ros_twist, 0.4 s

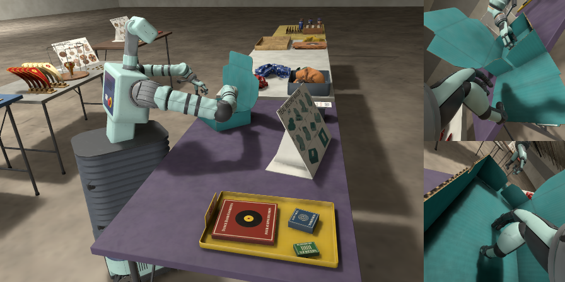R 536 -66 15, 0 0 -100, 32 95 1, 48, tips 13 11 104, 18 70 106, 3 74 105. L 552 243 63, 12 -21 -97, -48 84 -24, 24, tips 13 -14 90, 13 -64 91, 5 -37 62. Base. Camera -257 -1576 698, 38 82 -43, 89 -45 -6

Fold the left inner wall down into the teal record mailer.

right_twist: {linear: {x: 0.000, y: 0.000, z: 0.000}, angular: {x: 0.00, y: 0.00, z: 0.00}}
right_gripper: {position: 0.056}
right_thumb: {thumb_x: 0.000, thumb_y: 0.000, thumb_z: 0.000}
right_index: {index_x: 0.000, index_y: 0.000, index_z: 0.000}
right_middle: {middle_x: 0.000, middle_y: 0.000, middle_z: 0.000}
left_twist: {linear: {x: 0.039, y: 0.050, z: -0.081}, angular: {x: -0.14, y: -0.07, z: -0.12}}
left_gripper: {position: 0.029}
left_thumb: {thumb_x: 0.000, thumb_y: 0.000, thumb_z: 0.000}
left_index: {index_x: 0.000, index_y: 0.000, index_z: 0.000}
left_middle: {middle_x: 0.000, middle_y: 0.000, middle_z: 0.000}
cmd_vel: {linear: {x: 0.000, y: 0.000}, angular: {z: 0.000}}
